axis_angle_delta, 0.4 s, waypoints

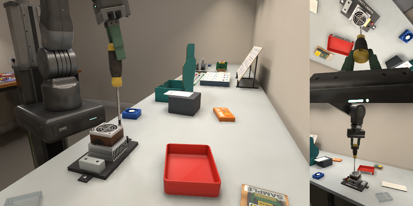R 484 -58 1064, 9 15 -98, -87 50 0, 31. Camera 853 -383 1089, -60 75 -29, 78 62 -1

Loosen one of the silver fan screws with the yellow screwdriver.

position: -0.6 0.1 -0.4; rotation: 0.00 0.00 1.00 48.1; gripper: 2.2
